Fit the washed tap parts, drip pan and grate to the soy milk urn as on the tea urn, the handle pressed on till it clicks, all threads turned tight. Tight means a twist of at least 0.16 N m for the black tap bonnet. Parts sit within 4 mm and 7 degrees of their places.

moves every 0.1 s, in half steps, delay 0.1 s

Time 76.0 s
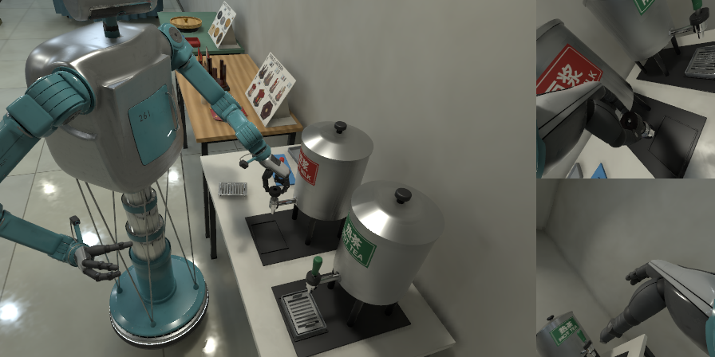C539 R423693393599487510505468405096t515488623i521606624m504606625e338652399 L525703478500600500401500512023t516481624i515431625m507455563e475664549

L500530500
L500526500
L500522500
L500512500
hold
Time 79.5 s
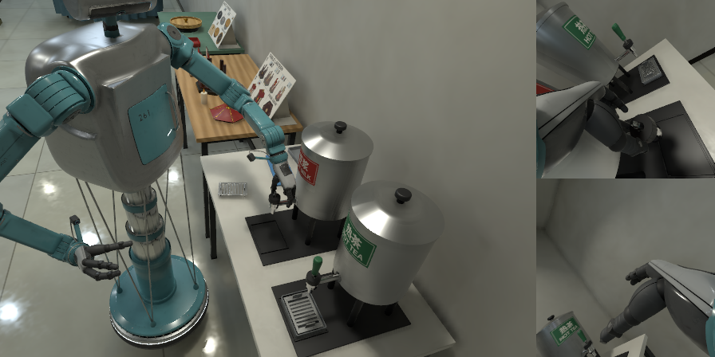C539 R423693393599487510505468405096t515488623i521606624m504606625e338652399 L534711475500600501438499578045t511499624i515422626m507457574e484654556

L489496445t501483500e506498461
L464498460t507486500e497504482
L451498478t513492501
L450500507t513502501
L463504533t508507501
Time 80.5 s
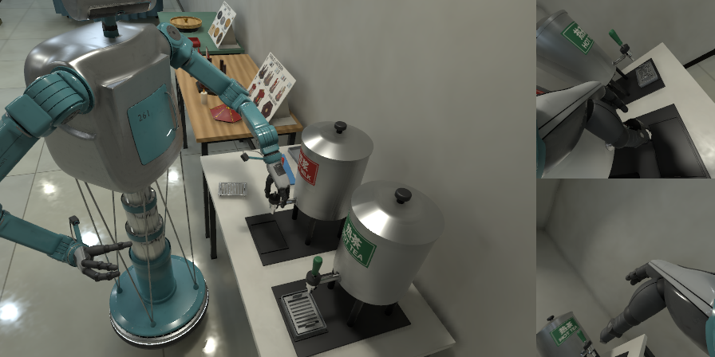C539 R422693393599487510505468405096t515488623i521606624m504606625e338652399 L529710476499600500438499578043t526497624i515422626m507457574e483655559

L542504472t491493501
L519504454t490485500
L493502444t496481500
L467502455t505480500
L448502475t510485501
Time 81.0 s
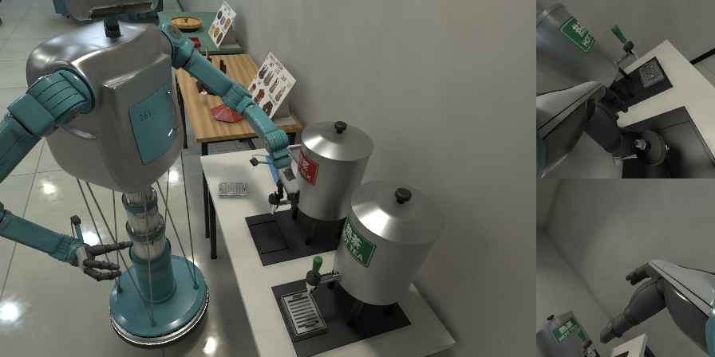C539 R423693393599487510505468405096t515488623i521606624m504606625e338652399 L533711468501600501439500579030t499484622i515422626m507457574e484654551

L445502503t514494501
L460504529t511504502
L487506545t510510502
L511504549t505515503
L533504539t499516502e510486522
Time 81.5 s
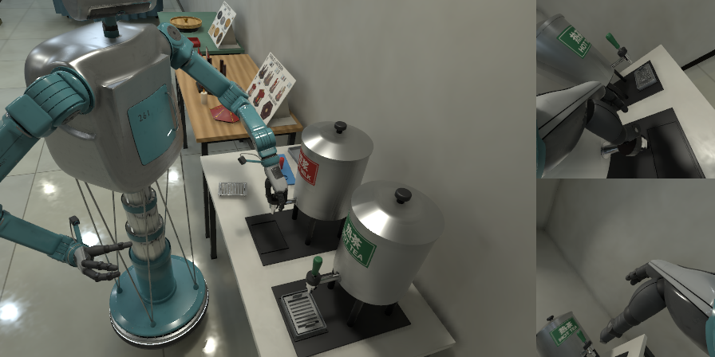C539 R422693392599487510505468405096t515488623i521606624m504606625e338652399 L525711473500600500438500579022t526476623i515422626m507457574e481657559

L549504522t495515502e517482502
L553504498t491508501
L545502475t488498501
L527500464t485489501
L509498456t482479502
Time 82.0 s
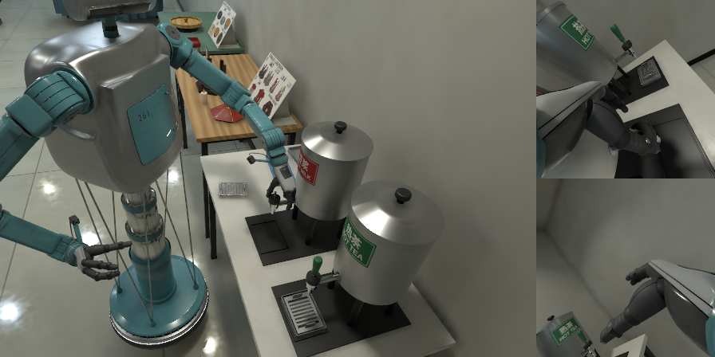C539 R422693393599487510505468405096t515488623i521606624m504606625e338652399 L531712472498600501438498578057t531511622i515422626m507457574e484654554

L490498461t483471501
L479498475t483465500
L473502509t482471497
L472500535t485483496
L490500546t489493498
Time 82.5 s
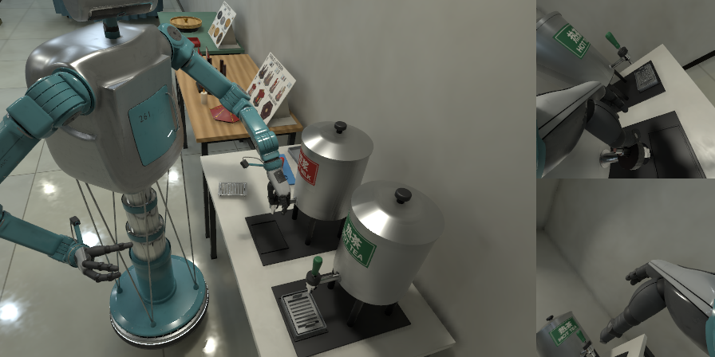C539 R423693392599487510505468405096t515488623i521606624m504606625e338652399 L525711469500600500438500578016t515470621i515422626m507457574e482657555

L512502551t489504500
L524502551t488513503
L525504553t485521504
L513508546t480528504
L501512535506492498500t475534504
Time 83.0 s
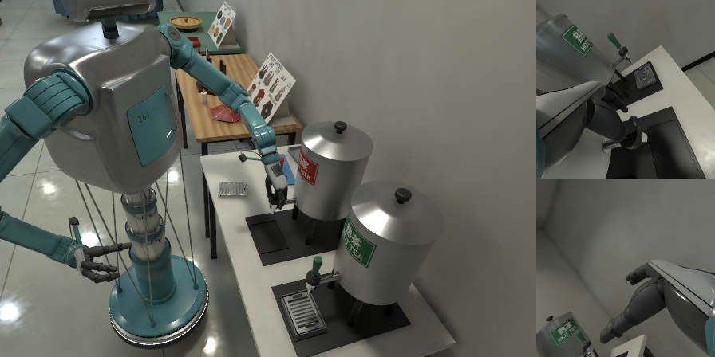C539 R422693392599487510505469405096t515488623i521606624m504606625e338652399 L524710474500600498439502579009t525463619i515422626m507457574e481656562

L503518528506456500500t473536502
L508516514502418501500t477524497
L501504498500398500500t504501501e465542441
L497496497501398498500t514490502
L499496498501434498500t515488502
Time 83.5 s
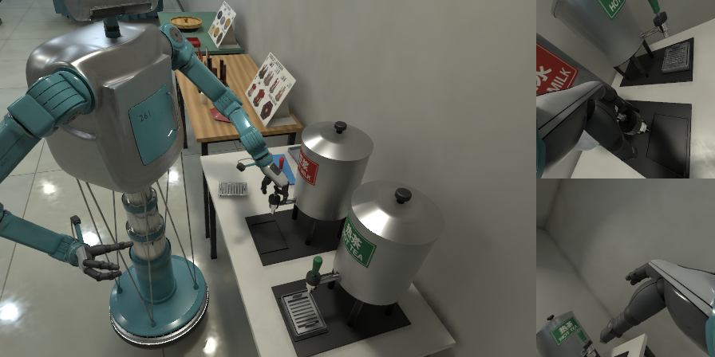C539 R422693393599487510505468405096t515488623i521606624m504606625e338652399 L524712478499600500403499523039t507493624i515422626m507456574e474665553

L502498499501474498500t508492501
hold
hold
L498500499
hold
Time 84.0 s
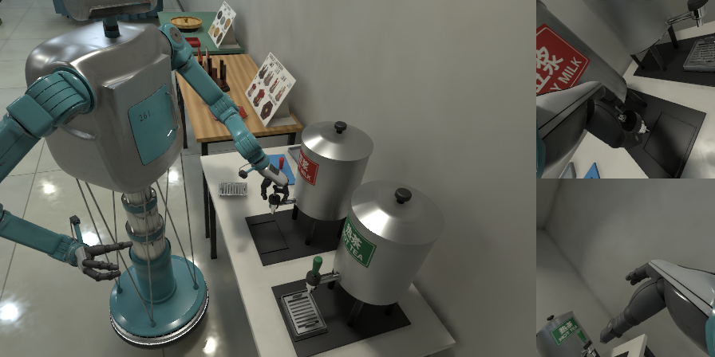C539 R422693393599487510505468405096t515488623i521606624m504606625e338652399 L524712478500600501401500512031t515485625i515422626m507456574e473665550

Lt501499500i500504500
Lt501497500i500506500
Lt500496500i500507500
Lt500495500i500507500
Lt500495500i500502500
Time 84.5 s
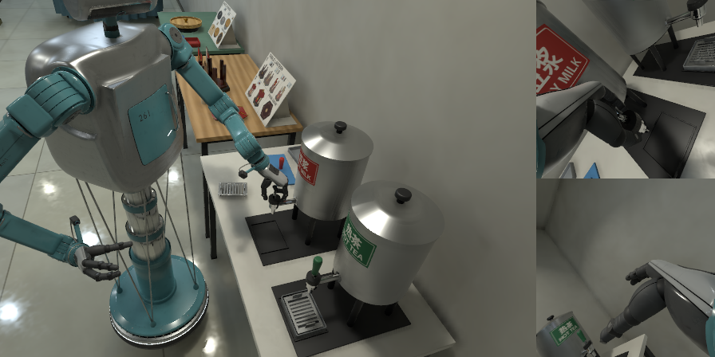C539 R423693393599487510505468405096t515488623i521606624m504606625e338652399 L524712478500600501401500512025t515482625i515427626m507457574e473665550

Lt500495500i500501499
Lt500496499i501509498
Lt501488497i502518496m500500498
Lt501479495i503527493m500500497
Lt502476494i504528492m500500497
L498500499500506500500m500500497
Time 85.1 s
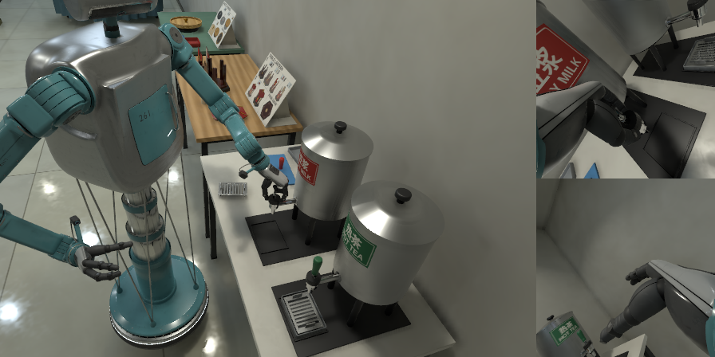C539 R423693393599487510505468405096t515488623i521606624m504606625e338652399 L525712478500600501401500512021t515479624i515429626m507456571e473665550

L498500499500544500500m500500497
L498500499500584500500m500500497
L498500499501604502500m500500497e538456571
L498500499499600502500
L498498499498564501500t498476493m500500497
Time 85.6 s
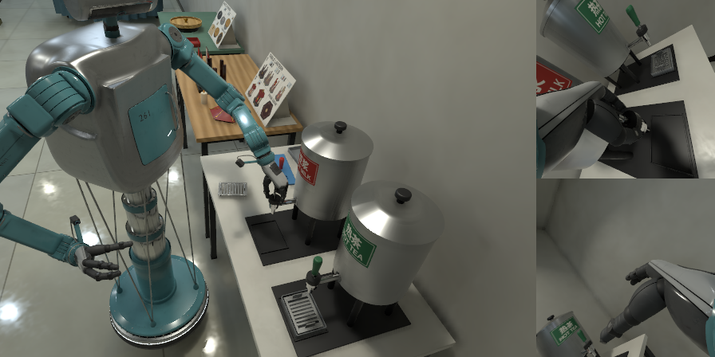C539 R423693393599487510505468405096t515488623i521606624m504606625e338652399 L525712478500600501424499565021t519479625i515430626m507456567e478660560

L498498499
L498498499498506501500t495476493m500500497
hold
Lt494477493i504526491m500499498
hold
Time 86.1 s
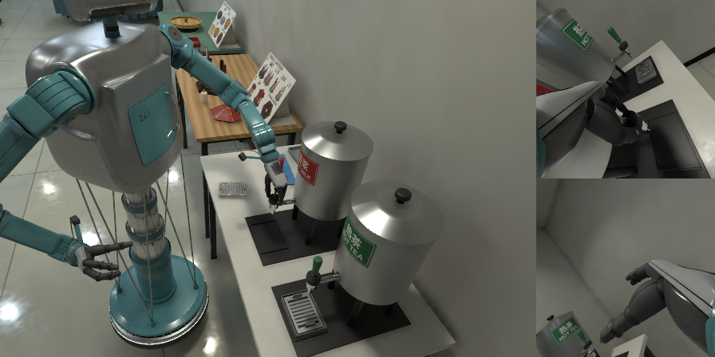C539 R423693393599487510505468405096t515488623i521606624m504606625e338652399 L525712478501600500438500578021t520479624i515430626m507456563e481656564

Lt496488498i502514497
L498500499t501500500i501500500m500501501
L498502499t501501500i501499500
Lt500501500i501498500
L500494500t500501500i500498500
L500478500t500502500i500498500
L501458504500496500500t498507500i500492500m500500504
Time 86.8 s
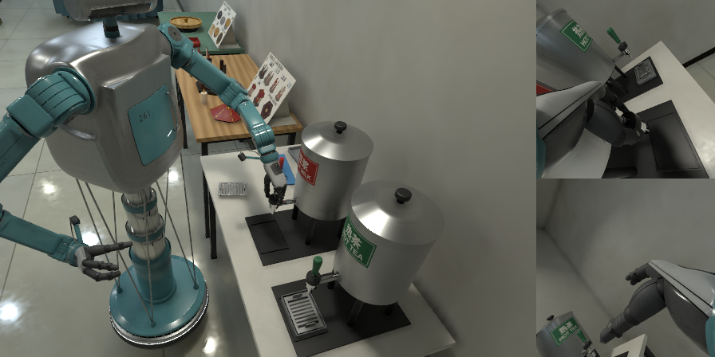C539 R423693393599487510505468405096t515488623i521606624m504606625e338652399 L524711478501600500438500579025t521481625i515427626m507456564e481656564

L499438513496488499500t496506500i500493500m500500506
L497428526491480498500t496503500i500496500m500500506
L493428543487472499500t497500500m500500506
L492440562485468500500t498499500
L491458575485466498500m500500503e471488576
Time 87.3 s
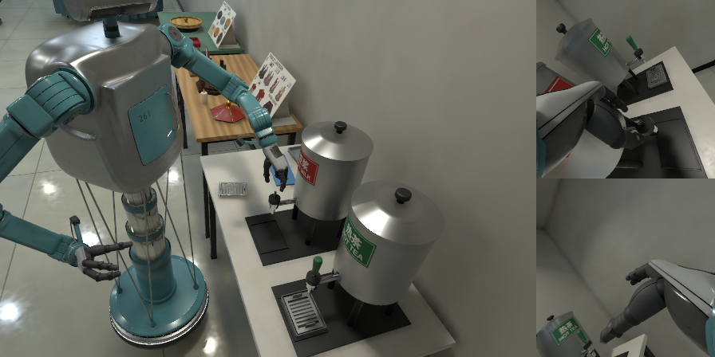C539 R423693393599487510505468405096t515488623i521606624m504606625e338652399 L523696483502600494428505569033t517487625i515420626m507457571e481654571

L490480579485466498500
L493500581485466498500
L495516580485466500500
L494524578485466500500
L495528574485468498500
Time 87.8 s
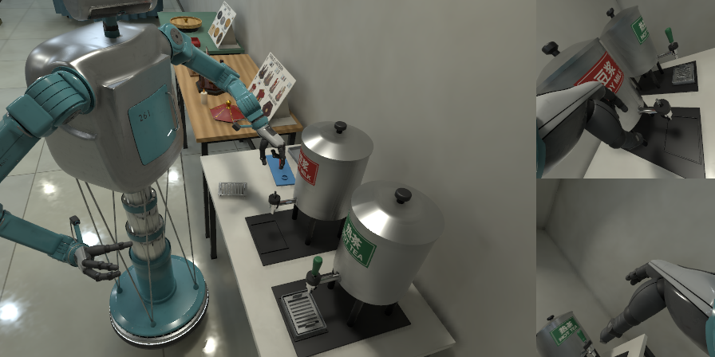C539 R423693393599487510505468405096t515488623i521606624m504606625e338652399 L521692503507598481411515542033t516486625i515420626m507457574e470652591

L495532572487468497500
L496534569487466497500
L495536568485466498500
L495538568485466498500e452498530
L497538565485466498500e454500523
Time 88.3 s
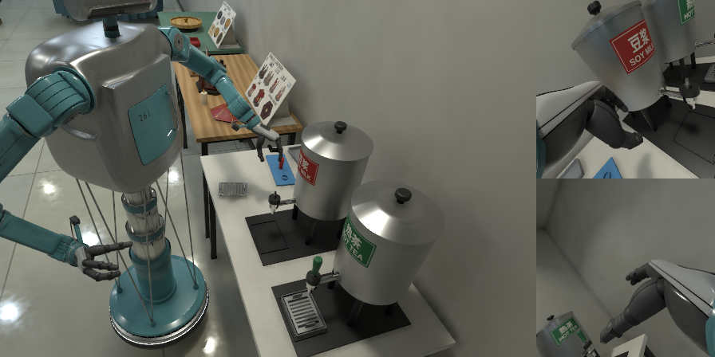C539 R423693393599487510505468405096t515488623i521606624m504606625e338652399 L520701523517594470402520508033t516486625i515420626m507457574e453651605

L497538565487466497500e453504517
L497538565487466497500e452508513
L497538565485466498500
L497538565485466498500
L497538565485466498500
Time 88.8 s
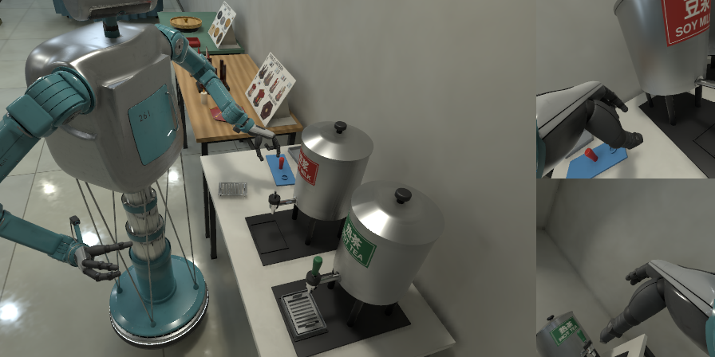C539 R423693393599487510505468405096t515488623i521606624m504606625e338652399 L520711541529589465406521475033t516486625i515420626m507457574e440653608

L497538565485466498500
L497538567487464497500e457518493
L497538565487464497500
L497538567485466498500
L497538567485466498500
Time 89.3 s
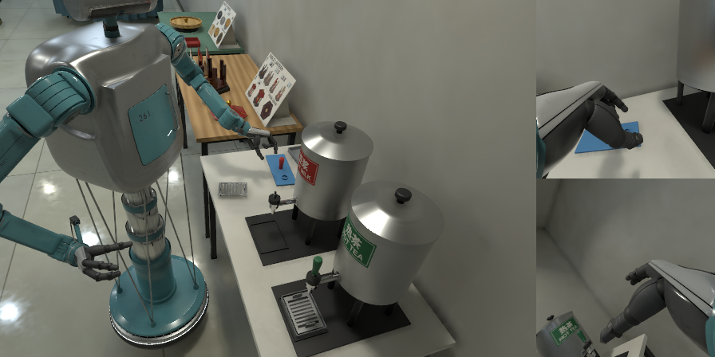C539 R423693393599487510505468405096t515488623i521606624m504606625e338652399 L520719556541584464417518447033t516486625i515420626m507457574e431657607

L498538569487466497500
L498538571487466497500e474520480
L501540572485466498500e482518480
L503542572485466498500e485520477
L505544571485466498500e493524473
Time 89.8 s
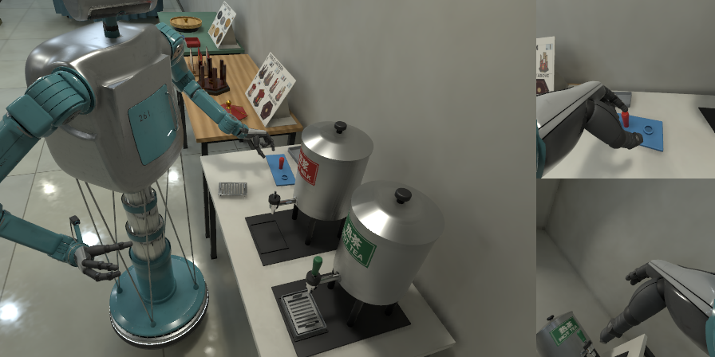C539 R423693393599487510505468405096t515488623i521606624m504606625e338652399 L520729575553578467438510422033t516486625i515420626m507457574e422662602

L511546572487466497500e504526470
L520542559489472499500
L526536534494482500500
L523524517496490499500
L512510505
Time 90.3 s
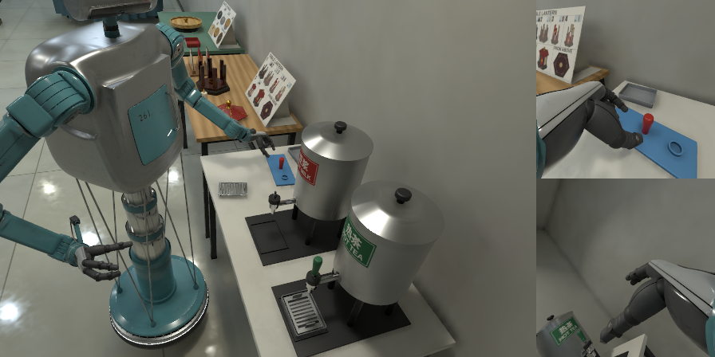C539 R423693393599487510505468405096t515488623i521606624m504606625e338652399 L525741591562574474461500408033t516486625i515420626m507457574e426669593

L502502501500498500500
hold
hold
L514508498t499497500i500503500
L528516497502498501500t499495500i500506500
